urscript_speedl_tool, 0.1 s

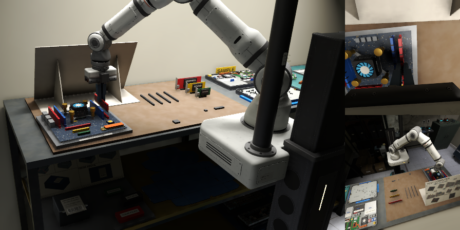R -249 485 1269, 0 100 1, 84 0 55, 5. Base. Camera 1430, 2 39 92, 100 -6 0

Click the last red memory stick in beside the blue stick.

speedl(in_tool([-0.002, -0.001, 0.022, 0.00, 0.00, 0.00]), a=5)
rq_move(255)
set_base([0.000, 0.000, 0.00])
